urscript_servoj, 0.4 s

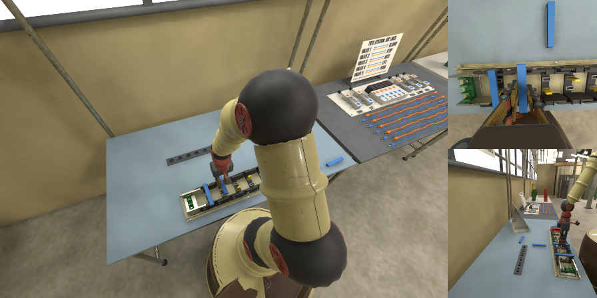R joints 13 -11 46 121 0 24 2, 352 -73 924, 0 -1 -100, -25 -97 0, 19. Torso joints 249. Base. Camera 32 148 1732, 48 -35 -81, -59 -81 0
servoj([0.2248, -0.1944, 0.7961, 2.1128, -0.0071, 0.4197, 0.0296])
rq_move(219)
set_torso([0.249])
set_base([0.000, 0.000, 0.0000])

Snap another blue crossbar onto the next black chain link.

servoj([0.2211, -0.1974, 0.8235, 2.1399, -0.0011, 0.3754, 0.0216])
rq_move(234)
